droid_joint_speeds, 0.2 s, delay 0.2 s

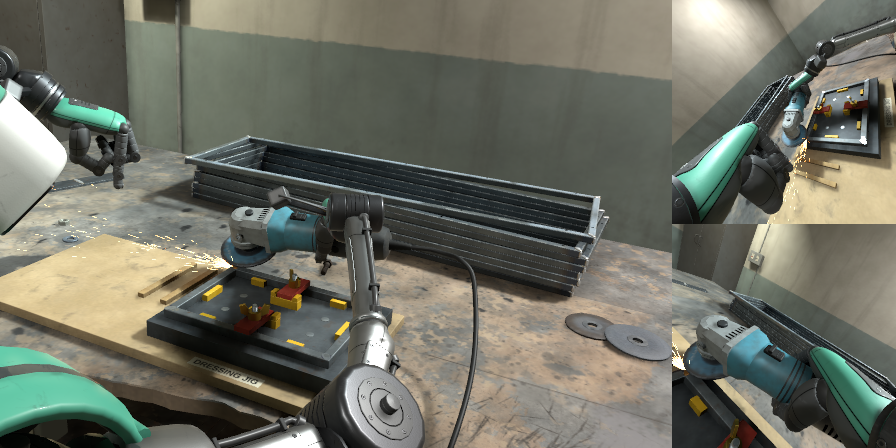R joints 95 15 -55 66 62 -47 12, 773 48 99, 23 38 -89, 79 46 40, 19, tips 17 30 121, 20 70 123, 4 58 121, -12 64 120, -27 69 109. L joints 137 83 -88 111 107 -63 -4, 560 278 205, 19 -14 -97, -79 56 -24, 0, tips 21 -44 80, 18 -45 124, 6 -44 74, -10 -40 66, -23 -38 60. Torso joints 75. Base. Camera 6 -509 500, 77 53 -35, 59 -80 7

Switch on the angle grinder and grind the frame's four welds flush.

[0.00, -0.01, 0.00, -0.01, 0.00, 0.00, 0.00, 0.96, 0.000, 0.000, 0.000, 0.000, 0.000, 0.000, 0.000, 0.000, 0.000, 0.000, 0.000, 0.000, 0.000, 0.000, 0.000, 0.00, 0.00, 0.00, 0.00, 0.00, 0.00, 0.00, 1.00, 0.000, 0.000, 0.000, 0.000, 0.000, 0.000, 0.000, 0.000, 0.000, 0.000, 0.000, 0.000, 0.000, 0.000, 0.000, 0.000, 0.000, 0.000, 0.00]
